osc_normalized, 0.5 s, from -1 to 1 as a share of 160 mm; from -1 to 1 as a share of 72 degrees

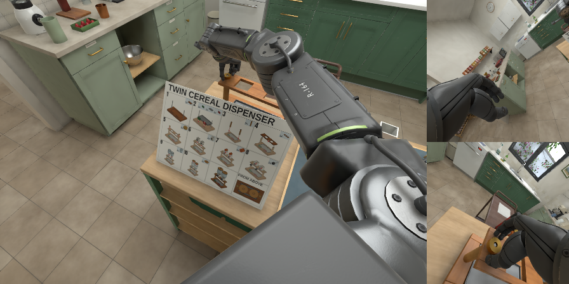R 671 -460 183, 0 0 -100, 25 -97 0, 40, tips 12 13 105, 20 66 105, 5 66 105, -8 34 56, -18 33 50. L 572 330 455, 36 -11 -93, -79 50 -36, 16, tips 13 -25 105, 20 -53 105, 5 -54 106, -8 -34 55, -18 -33 50. Base. Head -33 52. Camera 118 -40 636, 52 -33 -79, -54 -84 0

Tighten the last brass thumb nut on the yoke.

[0.001, -0.001, 0.055, 0.001, 0.001, 0.255, 0.01, 0.000, 0.000, 0.000, 0.000, 0.000, 0.000, 0.000, 0.000, 0.000, 0.000, 0.000, 0.000, 0.000, 0.000, 0.000, 0.000, 0.000, 0.000, 0.000, 0.000, 0.000, 0.59, 0.000, 0.000, 0.000, 0.000, 0.000, 0.000, 0.000, 0.000, 0.000, 0.000, 0.000, 0.000, 0.000, 0.000, 0.000, 0.000, 0.000, 0.000, 0.000, 0.000]
